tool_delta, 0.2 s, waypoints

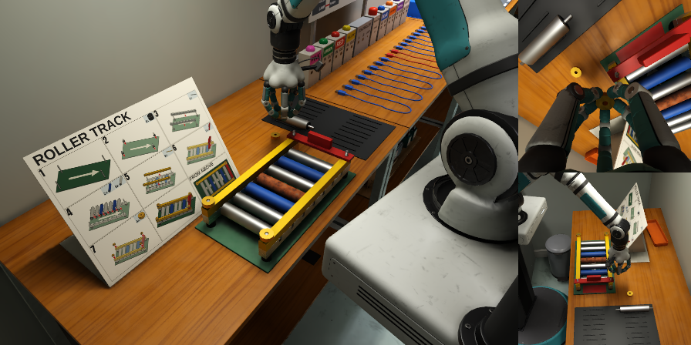R 61 528 921, 1 100 0, -59 0 -81, 23, tips 0 -18 146, 19 -6 146, 13 16 147, -11 16 146, -19 -5 146. Base. Camera 662, -1 63 78, 100 1 0

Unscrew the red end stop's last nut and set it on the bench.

R473505506499499549485t500511495i486503492m487488492r509487492l514506492
